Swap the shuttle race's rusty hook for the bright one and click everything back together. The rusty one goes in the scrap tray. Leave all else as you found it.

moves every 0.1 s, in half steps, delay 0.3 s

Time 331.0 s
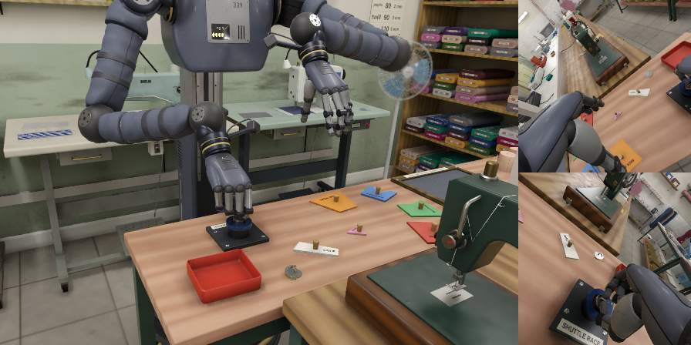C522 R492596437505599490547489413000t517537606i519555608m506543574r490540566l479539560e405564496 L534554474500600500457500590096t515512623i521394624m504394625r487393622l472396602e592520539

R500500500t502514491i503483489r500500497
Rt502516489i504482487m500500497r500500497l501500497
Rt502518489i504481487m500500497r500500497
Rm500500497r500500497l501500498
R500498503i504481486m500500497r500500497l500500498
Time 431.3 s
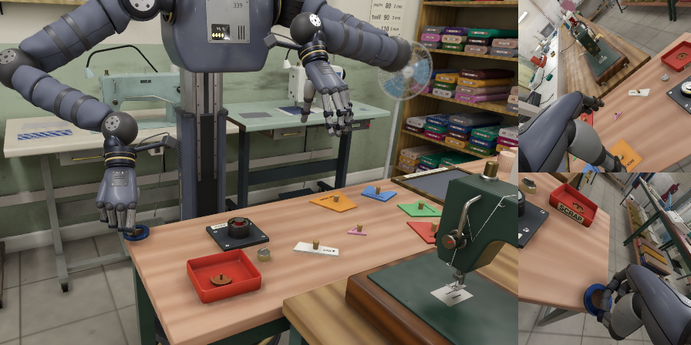C522 R437606438500600500520500402000t517542606i519552607m507545563r490543556l478542551e362533495 L534554474500600500457500590096t515512623i521394624m504394625r487393622l472396602e592520539

R503490500r500499500
R506484500500502500500i501496498m500499500l501500500
R507482501500508500500i500496498m500500499r500501499
R509482502500520500500
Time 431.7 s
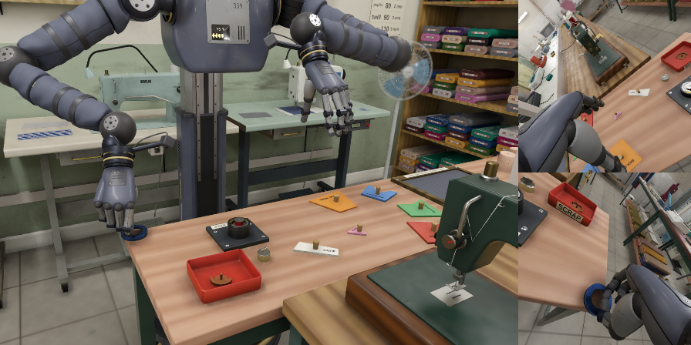C522 R436606438500600500520500402000t517541606i519553608m507545563r490543556l478542551e361532495 L534554474500600500457500590096t515512623i521394624m504394625r487393622l472396602e592520539

R509484502500530500500
R507488501500532500500
R504494501502528501500
R504496501502524501500t500502499i500499499m500500501r500499501l500500501
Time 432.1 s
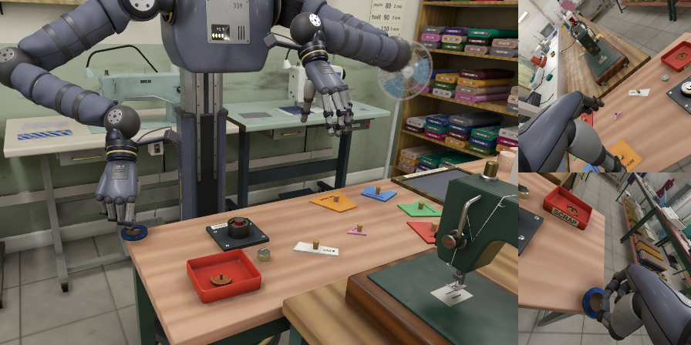C522 R437603438500600500515500401000t518542606i519552607m507544563r490543556l478542551e362534494 L534554474500600500457500590096t515512623i521394624m504394625r487393622l472396602e592520539

R503496500499524502500m500500503r500499502l500499502
R502498501499528502500t500501499m500500504r500499503l501499503
R502498501500530500500
R502498501500520500500m500500502r500499502
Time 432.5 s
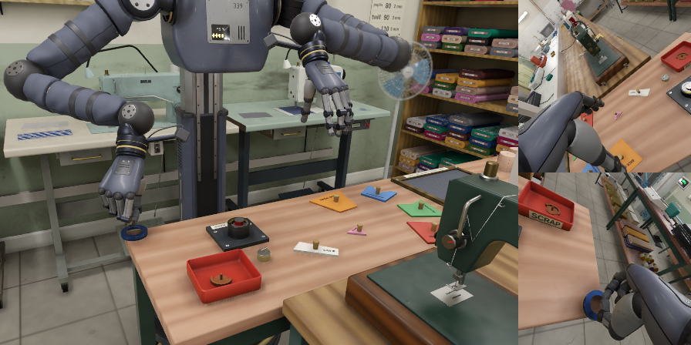C522 R439601438500600501490501400000t518542606i519552607m507545563r490543556l478542551e367541495 L534554474500600500457500590096t515512623i521394624m504394625r487393622l472396602e592520539

Rl500500501
hold
Rm500500501
Ri500499499
